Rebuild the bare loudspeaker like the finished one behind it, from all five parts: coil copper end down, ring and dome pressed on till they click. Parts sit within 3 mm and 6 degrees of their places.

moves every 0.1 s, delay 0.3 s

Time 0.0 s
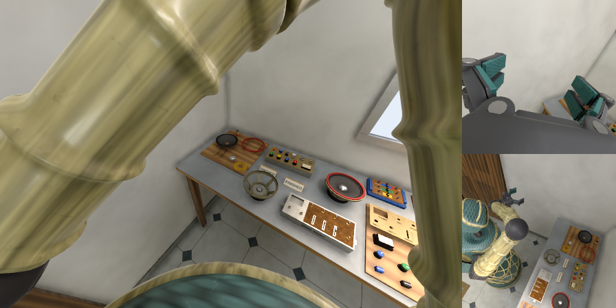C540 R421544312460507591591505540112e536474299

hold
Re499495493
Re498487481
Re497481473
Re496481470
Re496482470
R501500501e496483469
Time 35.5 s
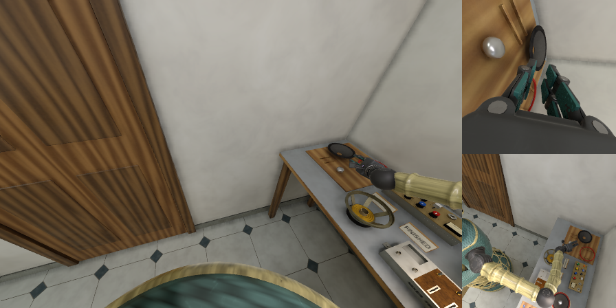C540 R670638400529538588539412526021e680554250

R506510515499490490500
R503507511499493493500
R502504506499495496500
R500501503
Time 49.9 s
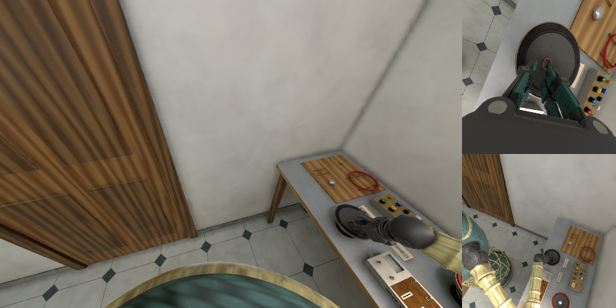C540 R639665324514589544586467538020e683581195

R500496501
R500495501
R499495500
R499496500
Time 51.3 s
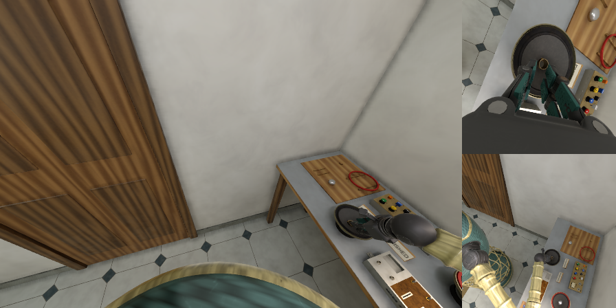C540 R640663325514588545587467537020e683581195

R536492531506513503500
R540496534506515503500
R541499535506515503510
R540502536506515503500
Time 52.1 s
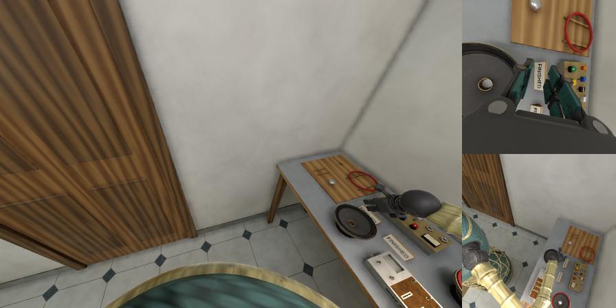C540 R668658349524583550596473500030e685574208

R540507535506516503500
R541507535507516503500e498496536
R541507535507515503500e497500537
R540509534506515503500e496502538
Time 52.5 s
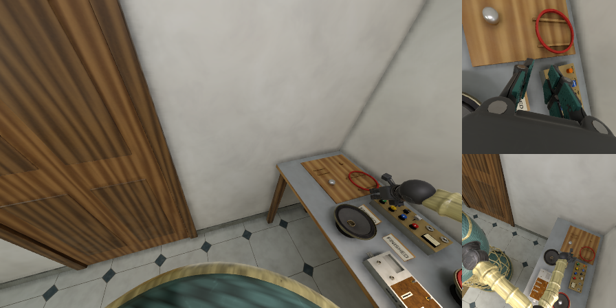C540 R686661364530580551595480476030e685569222

R540510535506515503500e494502541
R540512535507515503500
R538512533507515503500
R534512529506514502500
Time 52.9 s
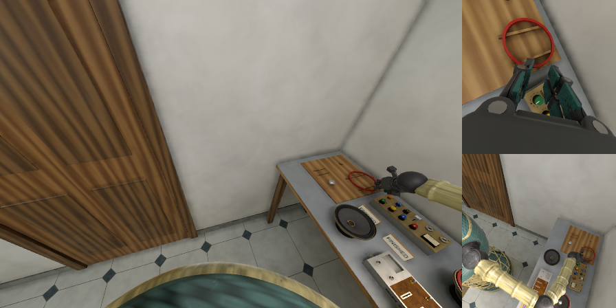C540 R704665379538577551588488453030e684569239

R528512524505512502500
R519510517503508501500
R511507511502505500500
R505503505
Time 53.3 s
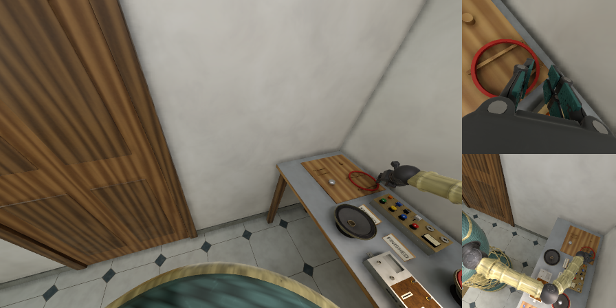C540 R720670392544575549576497435030e680570256

R501501500501501500500
R499499499
R499499500500500500500
R499499500
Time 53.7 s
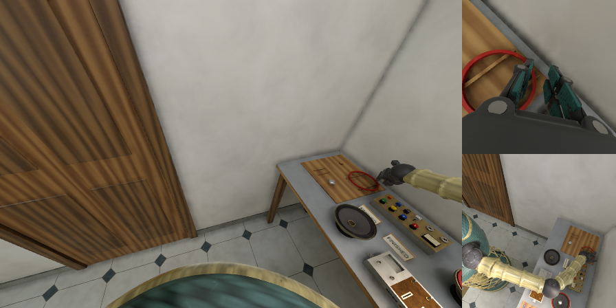C540 R725672396547574548572500430030e678573264

hold
hold
hold
hold
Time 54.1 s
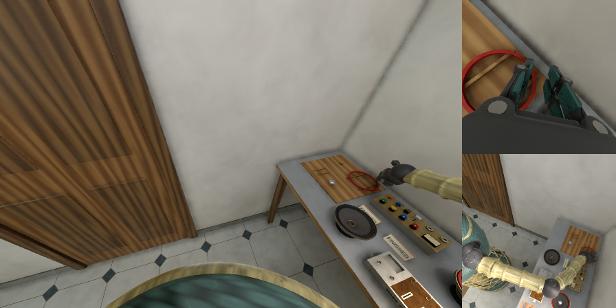C540 R725672396547574548572500430030e678573264

R499502499
R498504498
R498508497
R498511498
R498512498
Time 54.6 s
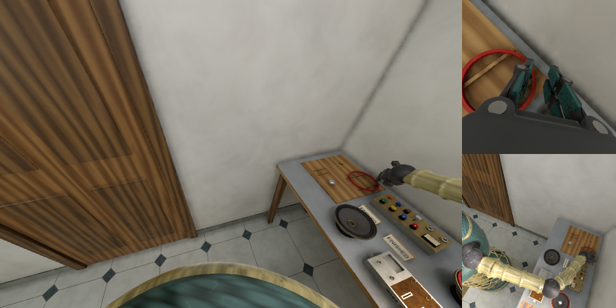C540 R725673396547574548572500430030e678573264

R498511499
R499509499499499500500
R499506500
R499502500500500500500
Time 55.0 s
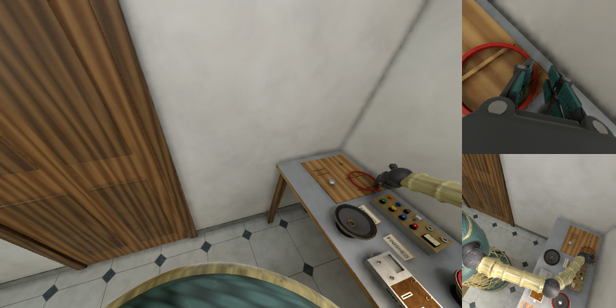C540 R724678395547574548572500430030e678575264

hold
hold
R499498500500500500476
hold
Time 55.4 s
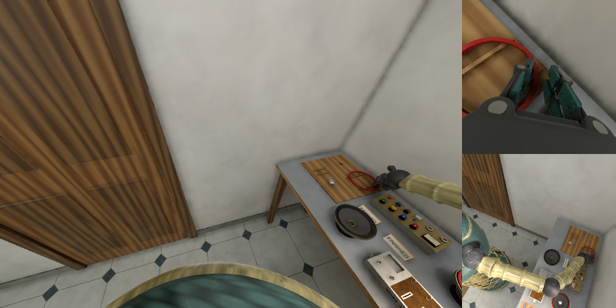C540 R724680395546575548572500431030e677576266

R499499500
hold
hold
hold
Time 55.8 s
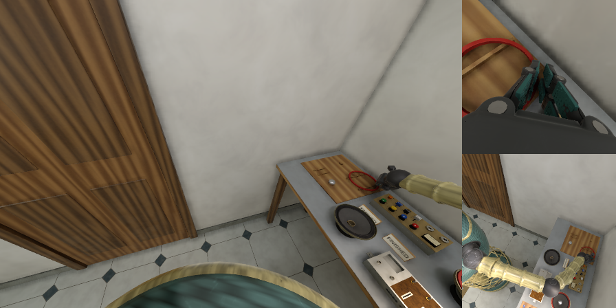C540 R724680395546575548572500431006e678576266

R499495499
R497490497
R492482492
R486476486
R479473477
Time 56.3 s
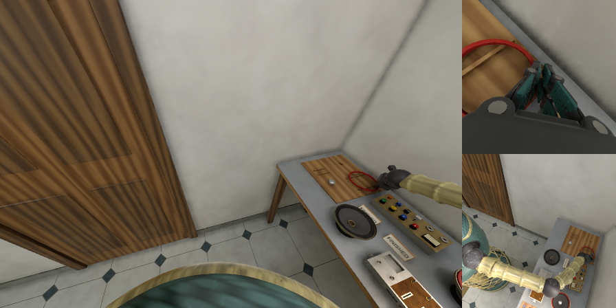C540 R724679394546575548572500431006e678576265

R472473469
R467475464
R465479462
R463482460
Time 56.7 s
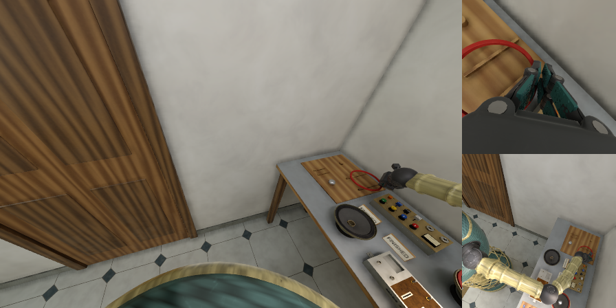C540 R717669387547574548572500431006e681571255

R463484460e506506453
R462485460e504510455
R463487459500501500500
R462489459
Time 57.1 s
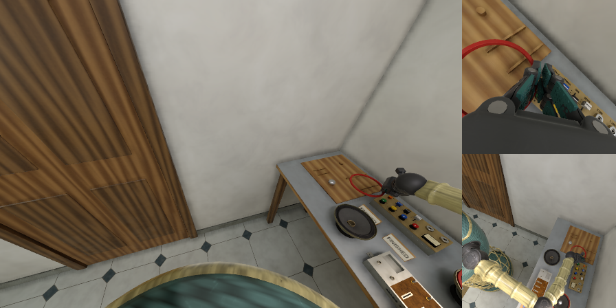C540 R702661370547574548572500431006e685570236

R461490458
R461492458
R462493458
R462497459
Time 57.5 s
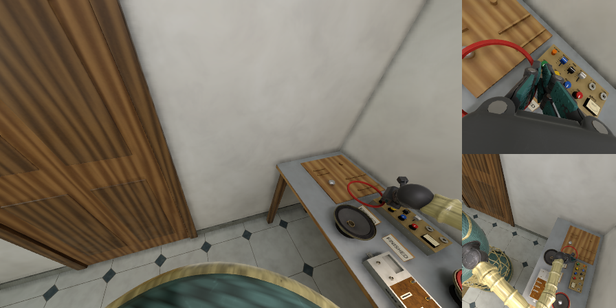C540 R686656353547574548571500430006e686574217

R463501460
R468506465
R475511472e497510483
R483513482
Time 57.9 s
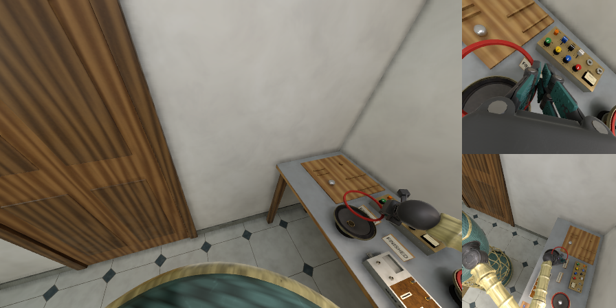C540 R670654335547574548571500430006e684578201

R490512489
R495507496
hold
R499500500
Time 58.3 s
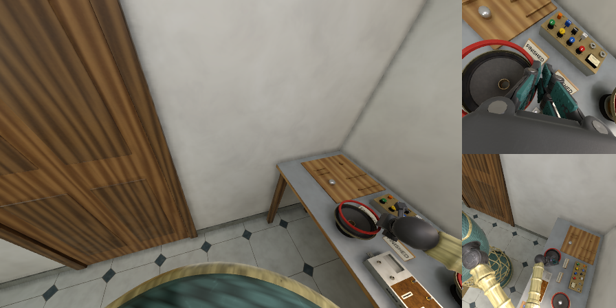C540 R661657325547574548571500430006e683581193

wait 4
R500500500
R500501501
R500504501500501501500
R501506501
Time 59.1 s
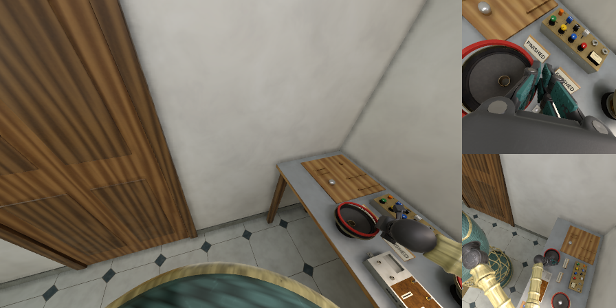C540 R660659324547574548571500430006e683581193

R501507501500500501500
R500509500
R500509500
R500508500
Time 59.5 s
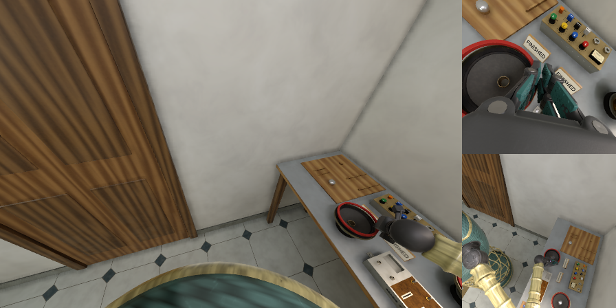C540 R660661324547575547571500429006e683581194

R500506500
R499504500
hold
hold
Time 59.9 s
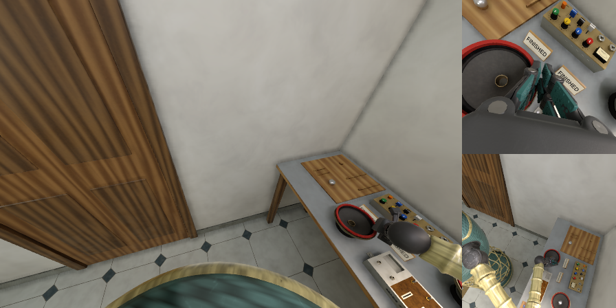C540 R661665324546575547571501430006e683581196

R500500500500500500514
hold
R500500500
R500500500
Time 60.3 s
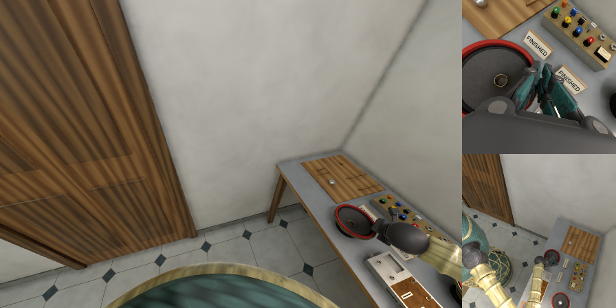C540 R661665325546575547571501430006e683581196

hold
hold
hold
hold
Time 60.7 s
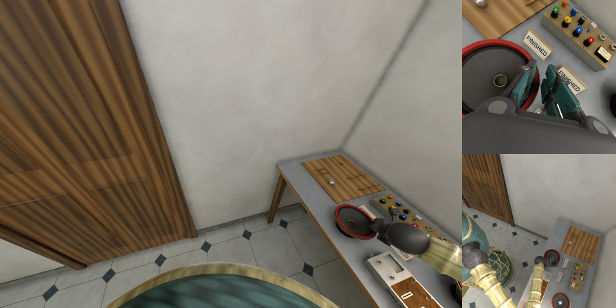C540 R661666325546575547571501430020e683581196

R499497500
R499494501
R498492504
R497491508
R496493514500498500500
R495495519499497501540
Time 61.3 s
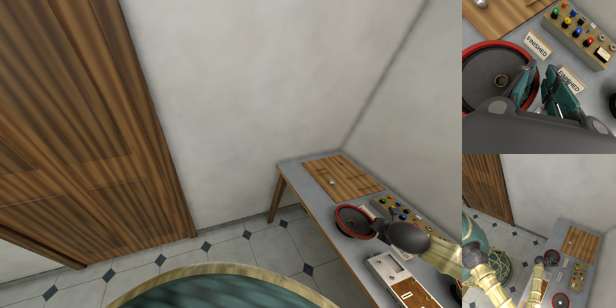C540 R660664325546575547571501430020e683581196

R493498522498496501540
R492501524498495501540
R492503525498495501540
R492504524498495502540
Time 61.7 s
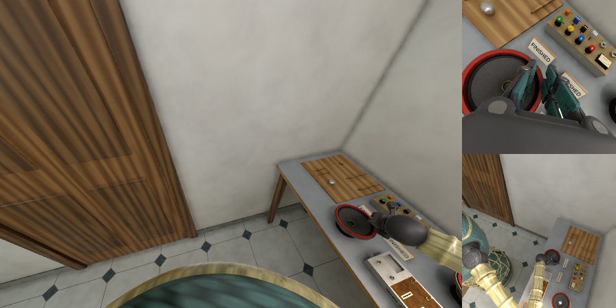C540 R659662330545575548573501431025e684579201

R494505521498496501538
R494506518499497501500
R496507513
R497508509
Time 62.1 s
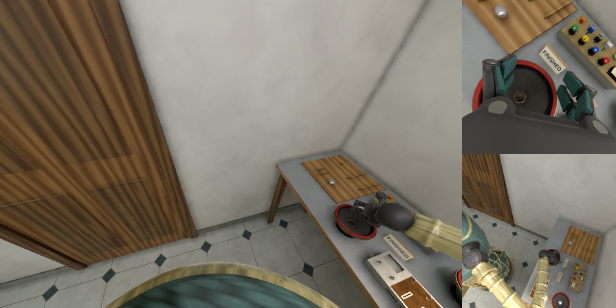C540 R656663341540578549577500437098e686576213

R498509505
R498509502
R499509500
R499512499
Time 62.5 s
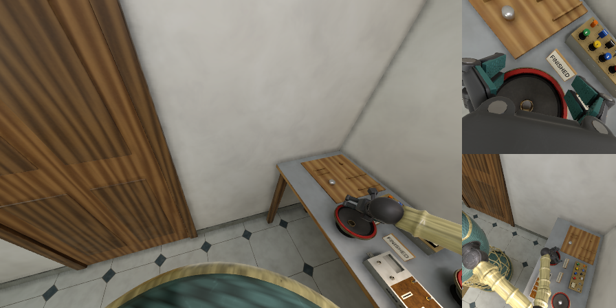C540 R655666347538579549579500439112e686574222

R500515499
R500518499
R500519499
R500520499
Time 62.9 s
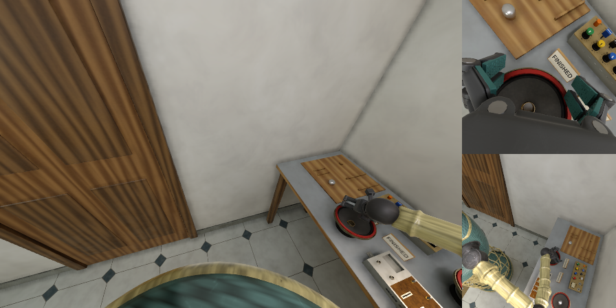C540 R655668348538578549579500439112e686574224

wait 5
R499516500
R500512501500500500500
R500503505
R501494512501499500500
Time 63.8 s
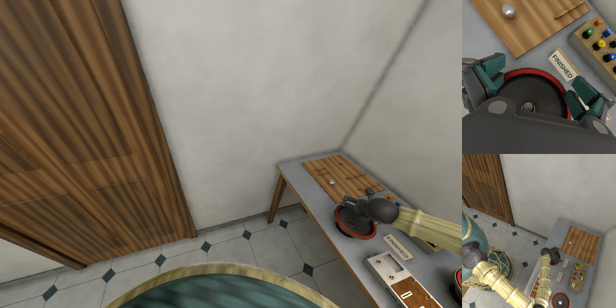C540 R655668349538579549579500439112e686574225

R503486526501498499500
R503481536501497499500
R503486545501497499500
R505495551502497499460
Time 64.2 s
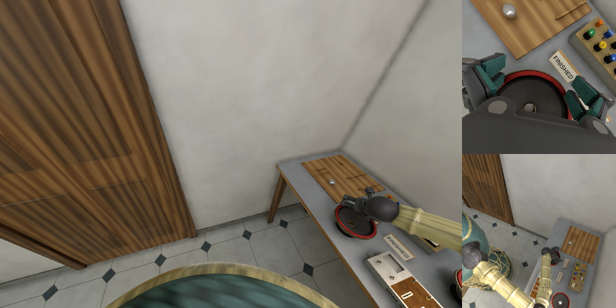C540 R655667350537579549580500439112e686573225

R506503555501497499460
R506507556501496499460
R504509556501496499460
R504511553501496499481
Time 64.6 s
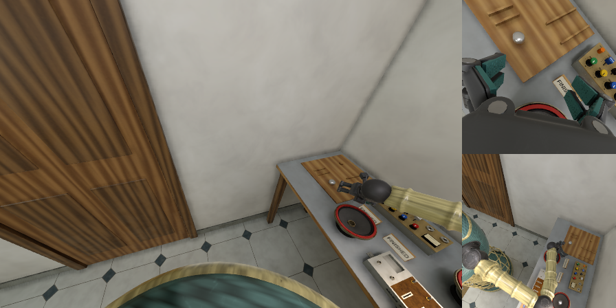C540 R657662369536578552582500443112e684569240

R504513547502496499500
R504515540502497500500
R503513529501498500500
R502510519
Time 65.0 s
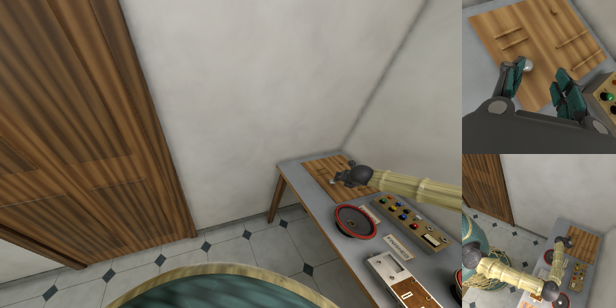C540 R659666393534577554585500448057e679566262

R501505508
hold
hold
R499500500500499500500
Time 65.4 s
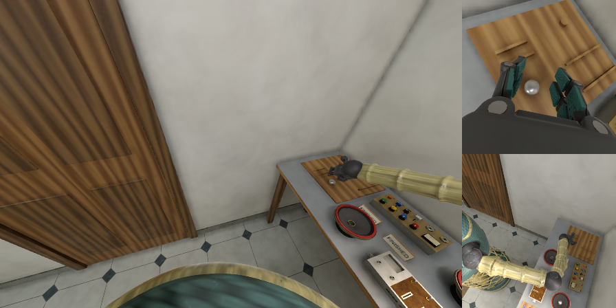C540 R660672406532577556587500450057e674568274

hold
hold
hold
hold
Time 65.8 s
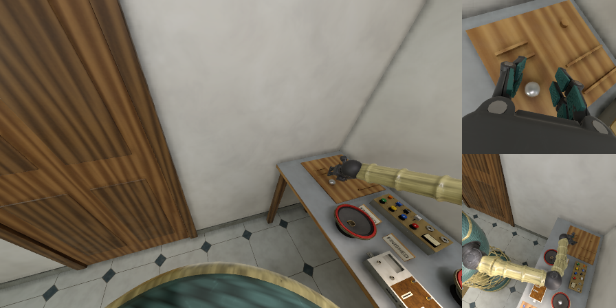C540 R661672407532576556587500451057e674569275

hold
R499502498
R498504497
R497508497
R497511497
R498513497
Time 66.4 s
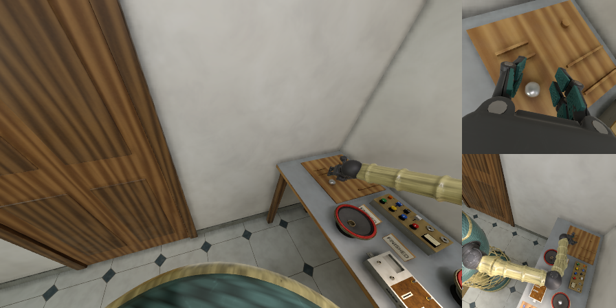C540 R661672406531576556587500451057e674569275

R499512498
R499509499
R499506500
hold
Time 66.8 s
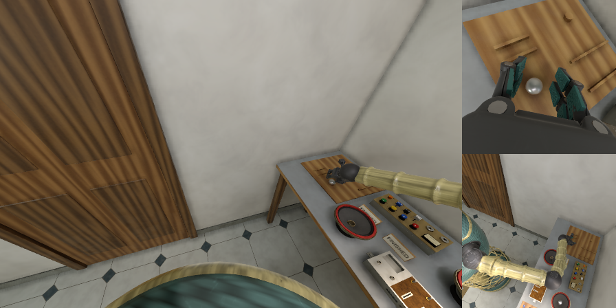C540 R660677405531576556587500451057e674571275

R499500500
R499499500500501500477
hold
hold
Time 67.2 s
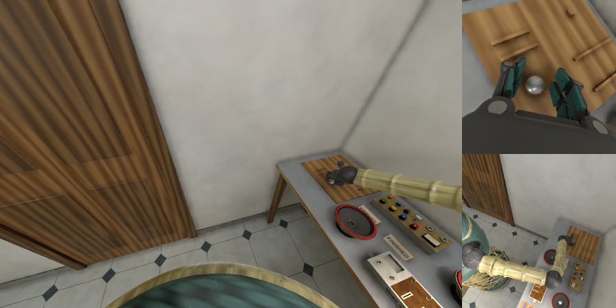C540 R660680405532576556587500451057e673572276

hold
hold
hold
R499495499
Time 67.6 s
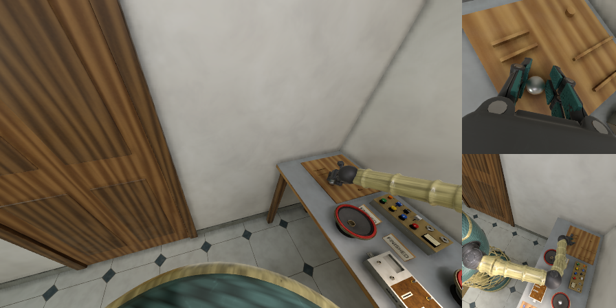C540 R660680405532576556587500450037e673572276

R498490497
R498482491
R497477483500501500500e509493479
R495473472500502500500
R492473462500503500500
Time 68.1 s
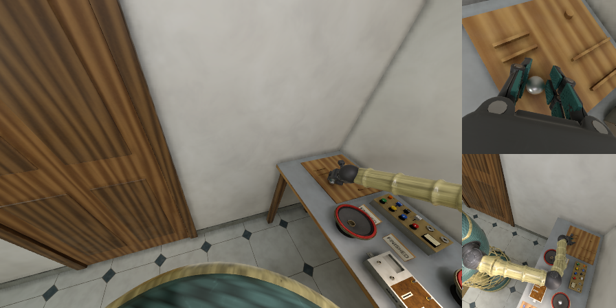C540 R659677404532576556587500450037e673571275

R491475455500503500500
R490479452500503500500
R490483450500503500500
R490486448500503500500
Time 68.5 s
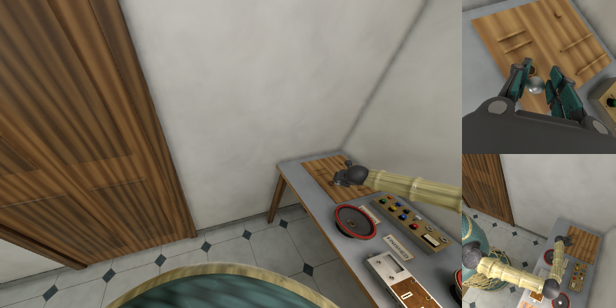C540 R657666391534576555585500448037e678568263

R489489447500503500500
R489491447499503500500
R489495447499503500500
R490500449500504500500
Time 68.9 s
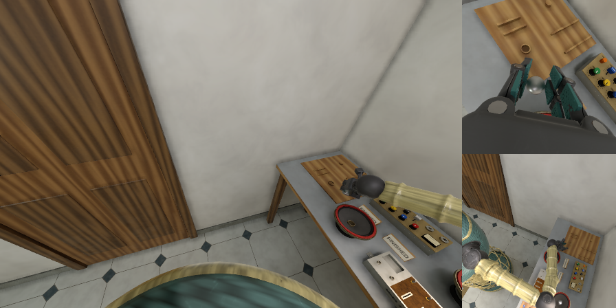C540 R653659369536576554583501444037e683567243

R491509455500503500500
R493517463499502500500
R495521475499502500500
R497522486
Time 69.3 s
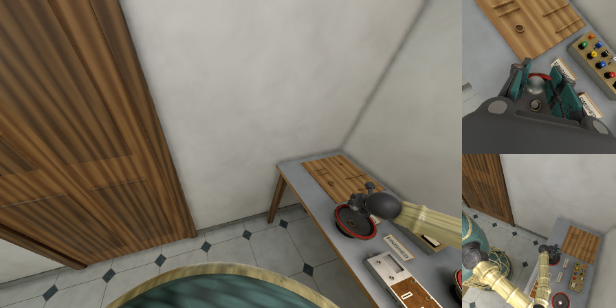C540 R648658347539576553580501440037e686571223

R497517494
R498511498e501505503
R499505500
hold
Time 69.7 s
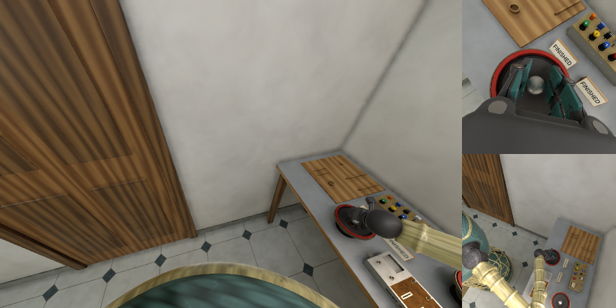C540 R647667337540576551579500439037e686575216

hold
hold
hold
hold
hold
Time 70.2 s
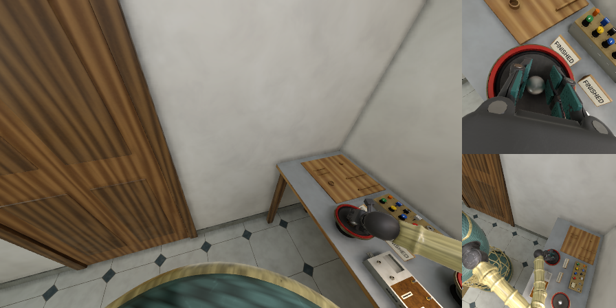C540 R646668337540576551579500439037e686576217

hold
R500500500
R500501501500500501500
R499502501
R499503501
R499505500
R500505500
R500504500
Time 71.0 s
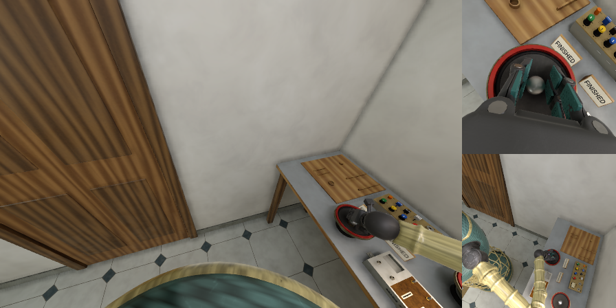C540 R646669337539577551579501439037e686576217

hold
hold
hold
R499500500500500501506
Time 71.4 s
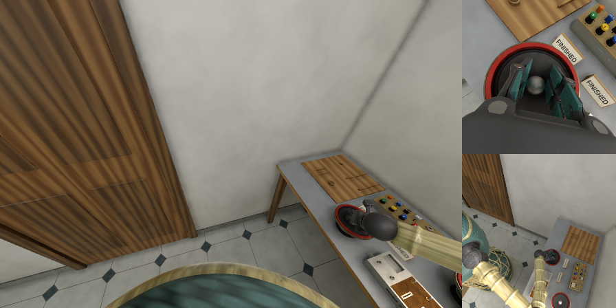C540 R647671338539577551579501439037e686576219

hold
hold
hold
hold
hold
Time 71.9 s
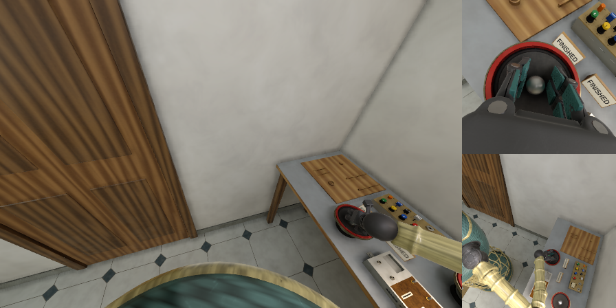C540 R646671338538577551579501439043e686576218

R500497500
R500494500
R499492500
R499491500
R500492501
R500493501500500500460
R500497500500500500460
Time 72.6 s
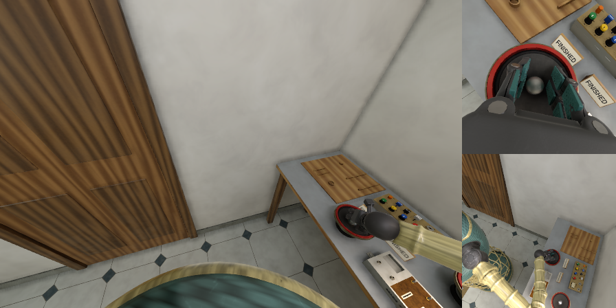C540 R647669338538577551579501439043e686576217

R500501500500500499462
R499504500
R499506500
R499509500
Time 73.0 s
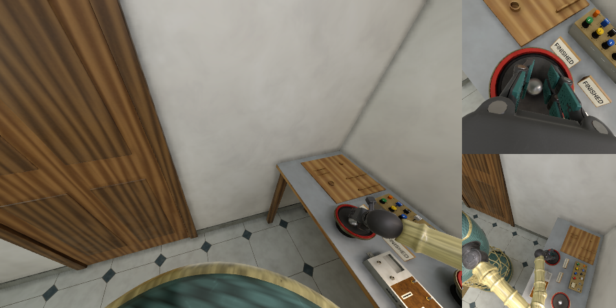C540 R647667338538577551579502439017e686576216

R499511500
R500514500
R501517500499500501500
R501518500
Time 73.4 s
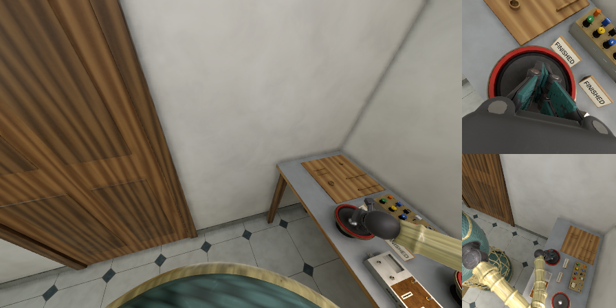C540 R647668338539576551579501439000e686576218

R501519500
R501520500
hold
hold
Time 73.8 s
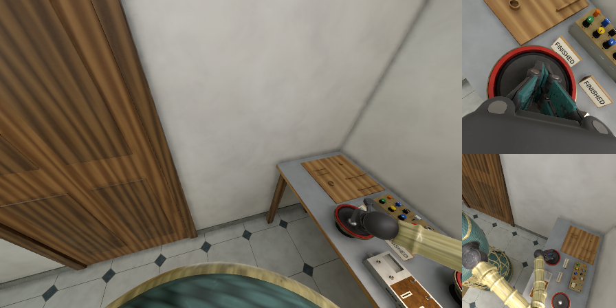C540 R647669339540576552579500439000e687576219

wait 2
R501516500
R501512500
R501503500
R502492499499501501540
R504479495500502501540
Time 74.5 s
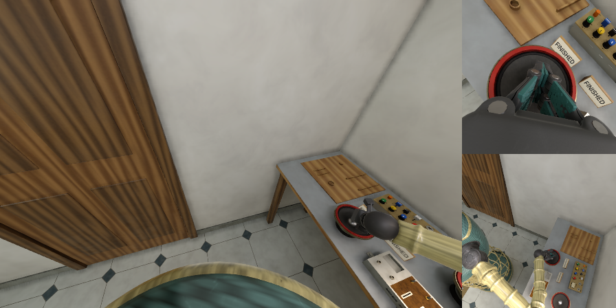C540 R647669338539576552579500439000e686576219

R507467489500504500540
R512463481499505500537
R517464476499507500500
R521466472499508500500
